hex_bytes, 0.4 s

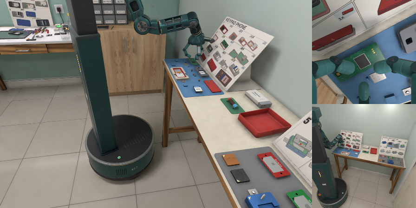R 248 447 1104, -1 100 -1, -75 -1 -66, 35, tips 0 -26 136, 22 13 137, -22 13 137. Base. Camera 482, 1 59 81, 100 -2 0

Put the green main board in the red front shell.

7F67DA814800800800C32800800800800800800800800800800800800
